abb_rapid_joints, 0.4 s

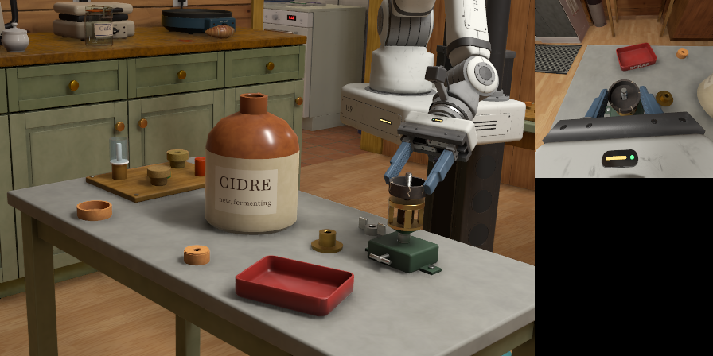R joints -67 48 100 -111 35 -39, 439 587 131, 73 35 -59, 45 -90 1, 56. Torso joints 487. Camera 1135 1544 455, -41 -87 -27, -91 42 3
MoveAbsJ [-67.0,48.2,99.6,-111.2,34.7,-38.6], vmax, fine, tool0;
g_MoveTo 56.3;
Set_torso [486.5];

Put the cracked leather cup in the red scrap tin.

MoveAbsJ [-66.4,43.3,99.6,-105.2,32.7,-46.6], vmax, fine, tool0;
g_MoveTo 52.0;
